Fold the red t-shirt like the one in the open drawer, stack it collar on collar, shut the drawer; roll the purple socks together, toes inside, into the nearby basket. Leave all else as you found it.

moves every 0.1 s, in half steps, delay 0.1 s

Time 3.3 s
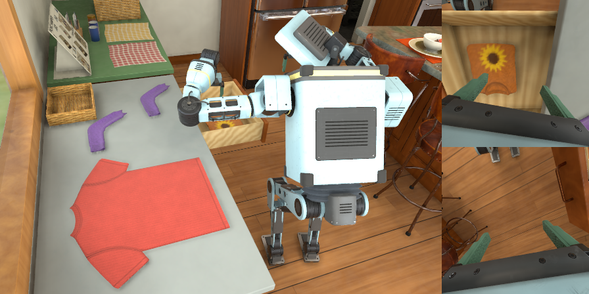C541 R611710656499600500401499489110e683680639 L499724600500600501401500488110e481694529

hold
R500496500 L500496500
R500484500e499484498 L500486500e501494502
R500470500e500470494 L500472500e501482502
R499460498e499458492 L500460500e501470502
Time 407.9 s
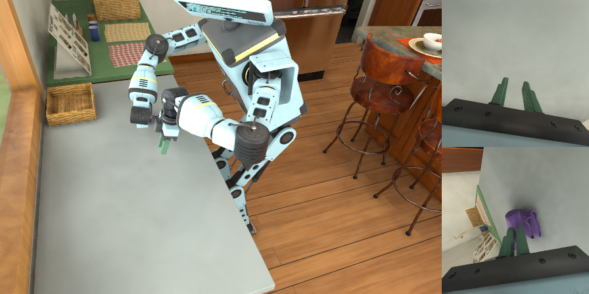C541 R425726563485555582510583446006e441656585 L459702478475596492531500405030e531652433

R501510497
R501508502
R501508504
R501508504
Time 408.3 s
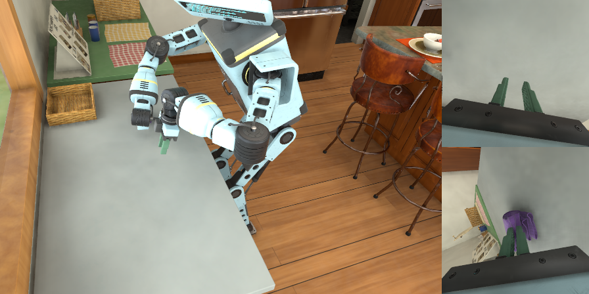C541 R425728564484555582510583446006e442658585 L459702478475596492531500405030e531652433

hold
R498502501
hold
hold
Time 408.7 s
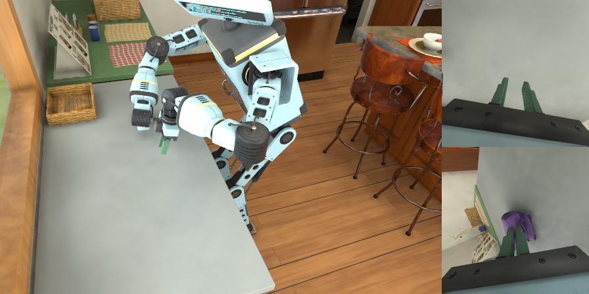C541 R425729564484555582511583446006e442658585 L459702478475596492531500405030e531652433

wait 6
R500500500496500499508
R502500499493500498500
R500500500489500498500
R501500497484500497500
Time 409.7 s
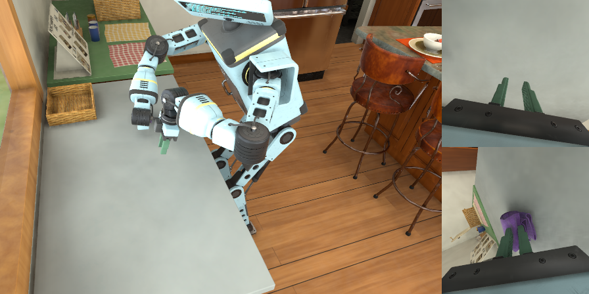C541 R425729564485559579511581442014e440656587 L459702478475596492531500405030e531652433

R501498496482500496500
R501498496480498496505
R501500497478498497500
R501500496477500495500
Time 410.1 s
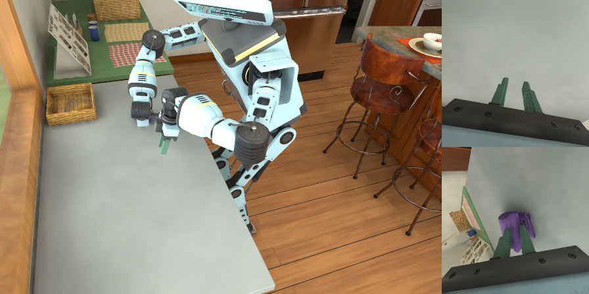C541 R425728563485570570514571431019e436652593 L459702478475596492531500405030e531652433

R501500496479500494500
R501498497479498494506
R501500497477498495500
R501500496477500495505
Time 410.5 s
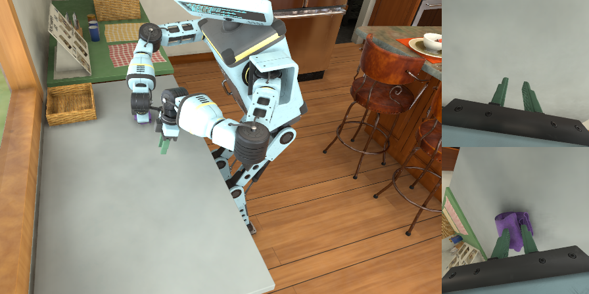C541 R426728562488581557517558421025e432649601 L459702478475596492531500405030e531652433

R501502496479500494500
R501502496479498494508
R502502493478498497500
R503502490478500497506e491490530
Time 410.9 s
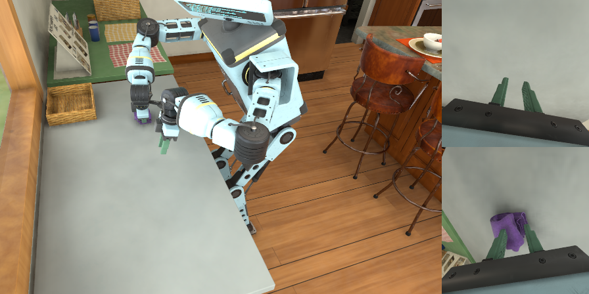C541 R426729561490590543520544412038e429647609 L459702478475596492531500405030e531652433

R503502490481500494500
R502502493484498495504
R502502495488498496500
R501500496491500499500
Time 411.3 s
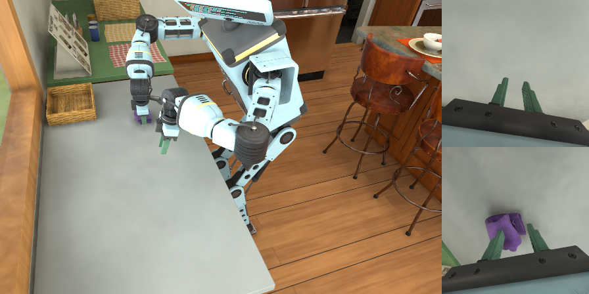C541 R426729559493595529522530407048e428646615 L459702478475596492531500405030e531652433

R501500497496500499500
hold
hold
hold
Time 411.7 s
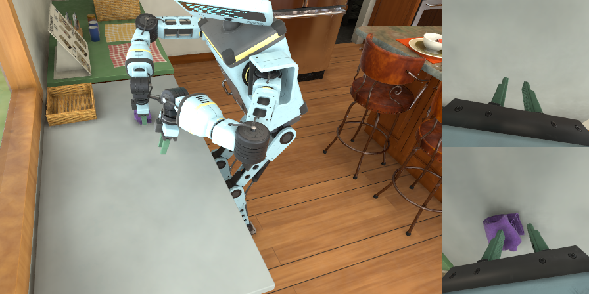C541 R426729559494596527522528407048e428646616 L459702478475596492531500405030e531652433

R500498500498500501500
R500494500496502499500
R500490500495502498500
R500488500493502498503
R500486500491502499500
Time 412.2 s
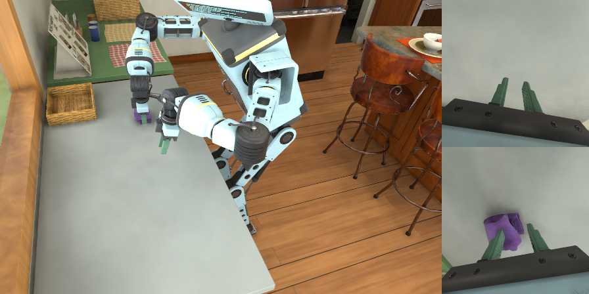C541 R427727559495597524522524405048e427645618 L459702478475596492531500405030e531652433

R501484502489502498500
R499486503489502498500
R498488505489502498503
R498490507487502498500
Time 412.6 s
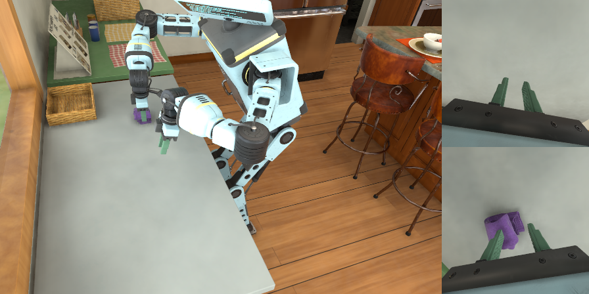C541 R426724559497599516520516403054e426644625 L459702478475596492531500405030e531652433

R499492509487502498500
R497494510488502496500
R496494512488502496505
R494496515489502498500
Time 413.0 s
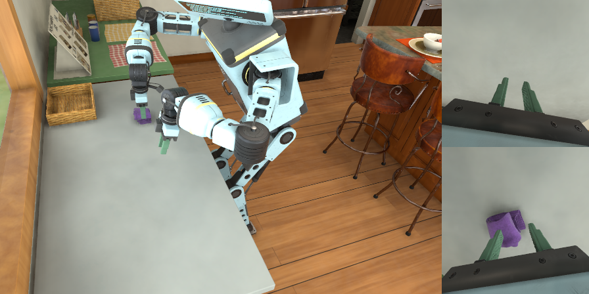C541 R426722561499600506519506402059e426644633 L459702478475596492531500405030e531652433

R496498518489502498503
R494500521487502498500
R494500525487504498503
R493500530489504498500
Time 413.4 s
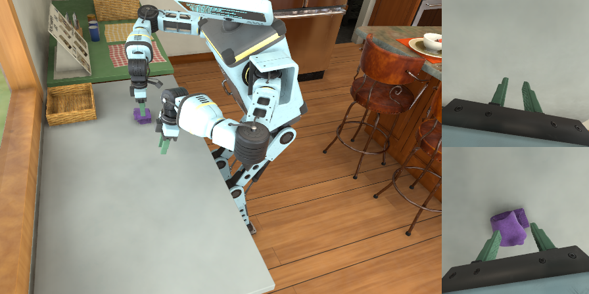C541 R424722565500600496518496402065e427645644 L459702478475596492531500405030e531652433

R494502532489502498500
R494506527489500498500
R496506520489500498503
R498508513489500498500
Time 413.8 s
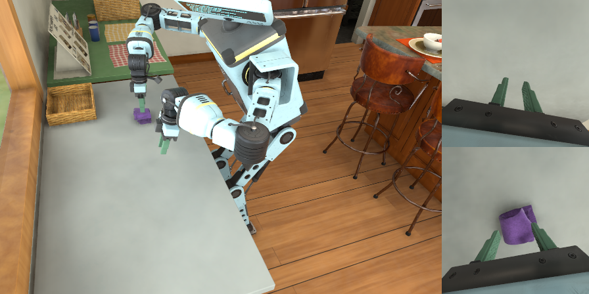C541 R423723572502599488516487402068e429647654 L459702478475596492531500405030e531652433

R499510509489500499500
R500510506491500499500
R499510504491500499500
R500508500493500498500
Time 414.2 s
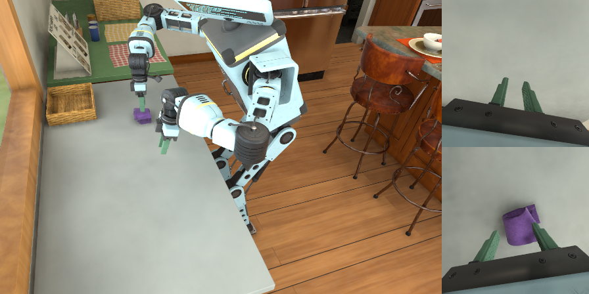C541 R423725573503598480516480403068e430650659 L459702478475596492531500405030e531652433

R500506500496500499500
hold
hold
hold
